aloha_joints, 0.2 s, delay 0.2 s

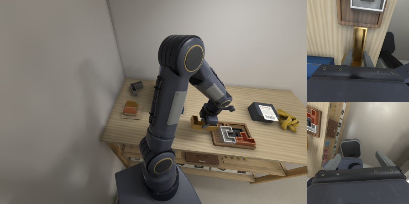R joints -9 9 14 78 -21 101 21, 398 -200 1263, 0 0 -100, 0 -100 0, 110. L joints 2 18 -9 115 -24 45 -20, 390 290 969, 0 0 -100, -45 -89 0, 32. Torso joints 560. Base. Head 69 50. Camera 0 72 1569, 23 60 -77, 93 -36 0
[0.033, 0.319, -0.157, 2.012, -0.424, 0.789, -0.355, 0.29, -0.157, 0.151, 0.251, 1.365, -0.365, 1.763, 0.363, 1.00, 0.560, 0.000, 0.000, 0.000, 1.202, 0.872]

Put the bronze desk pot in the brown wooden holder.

[0.091, 0.398, -0.023, 1.890, -0.456, 0.859, -0.867, 0.18, -0.157, 0.150, 0.251, 1.365, -0.364, 1.763, 0.363, 1.00, 0.560, 0.000, 0.000, 0.000, 1.202, 0.871]
